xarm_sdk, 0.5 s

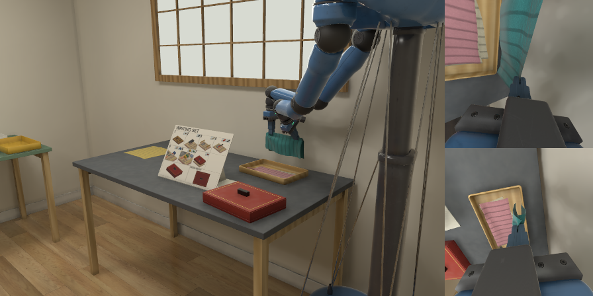R 603 -387 214, 0 0 -100, -22 -98 0, 2. L 435 -340 211, -13 -59 -80, -17 -78 60, 2. Base. Camera -344 1499 654, 55 -80 -25, -83 -56 -2
right.set_servo_cartesian([602.9, -386.6, 213.5, -180.0, 0.0, -12.6])
right.set_gripper_position(18)
left.set_servo_cartesian([434.7, -340.2, 210.9, 142.8, -0.1, -12.6])
left.set_gripper_position(17)
base.move(0.0, 0.0, 0.0)

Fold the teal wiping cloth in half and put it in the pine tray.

right.set_servo_cartesian([603.1, -386.5, 189.3, -180.0, -0.1, -12.6])
right.set_gripper_position(10)
left.set_servo_cartesian([434.0, -341.2, 187.6, 142.7, 0.0, -12.7])
left.set_gripper_position(0)
base.move(0.1, -0.1, 0.0)
